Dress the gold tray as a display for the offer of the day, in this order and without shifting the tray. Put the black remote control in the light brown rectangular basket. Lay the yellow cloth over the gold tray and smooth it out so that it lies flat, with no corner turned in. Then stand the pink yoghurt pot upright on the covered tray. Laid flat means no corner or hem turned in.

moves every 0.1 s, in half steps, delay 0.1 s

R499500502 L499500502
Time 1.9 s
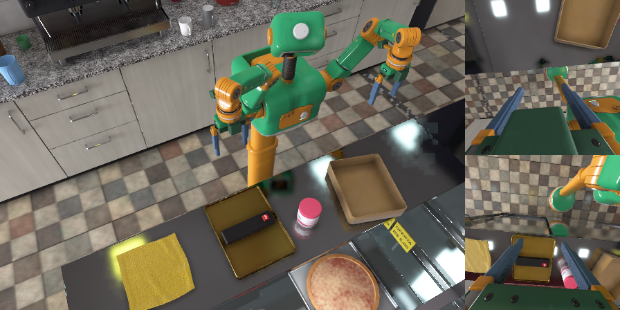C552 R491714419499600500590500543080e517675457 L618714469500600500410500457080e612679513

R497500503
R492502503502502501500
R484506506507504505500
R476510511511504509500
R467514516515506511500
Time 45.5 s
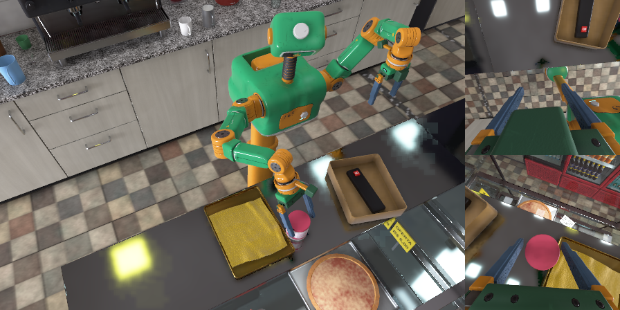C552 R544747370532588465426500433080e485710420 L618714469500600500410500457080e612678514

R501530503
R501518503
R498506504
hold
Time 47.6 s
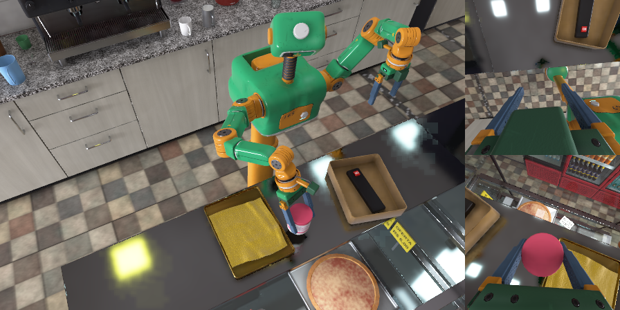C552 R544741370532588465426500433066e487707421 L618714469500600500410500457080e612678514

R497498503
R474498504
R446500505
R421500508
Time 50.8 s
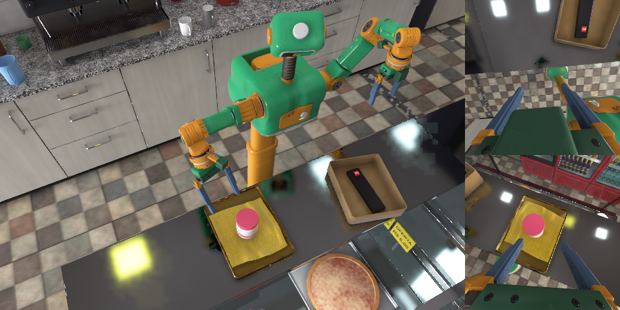C552 R484724380533588465426501433080e462710435 L617714469500600500410500457080e612678513

R477490508
hold
hold
hold
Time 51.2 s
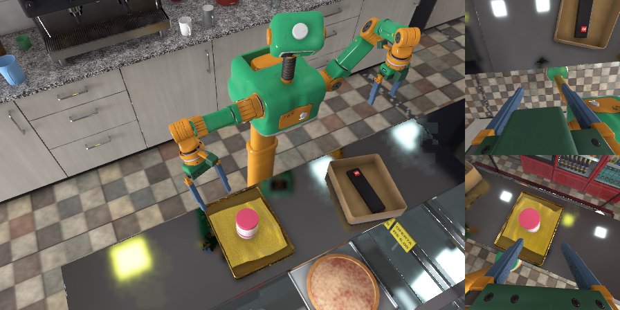C552 R481723380532588465426501433080e462708436 L617714469500600500410500457080e612679513

hold
hold
hold
hold
hold
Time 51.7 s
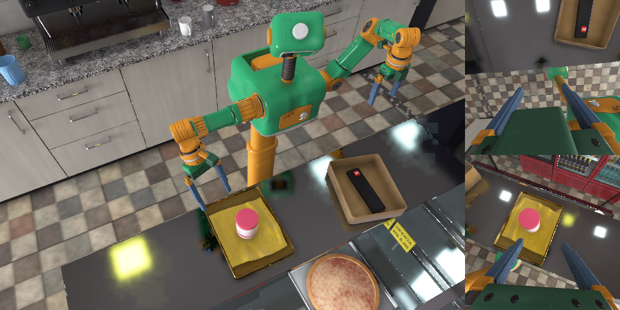C552 R481723380532588465426501433080e462708436 L617714469500600500410500457080e612679513

hold
hold
hold
hold
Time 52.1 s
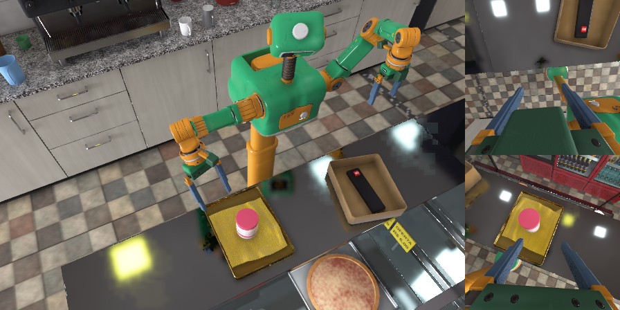C552 R481723380532588465426501433080e462708436 L617714469500600500410500457080e612679513

hold
hold
hold
hold
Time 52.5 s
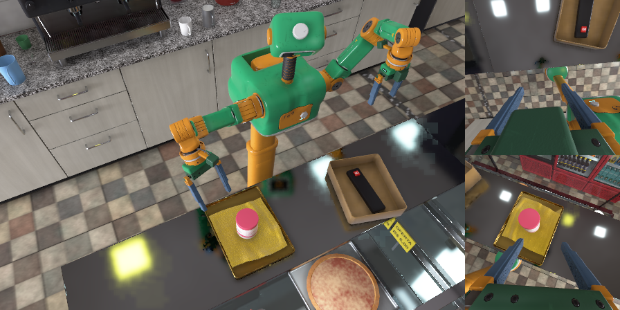C552 R481723380532588465426501433080e462708436 L617714469500600500410500457080e612679513

done
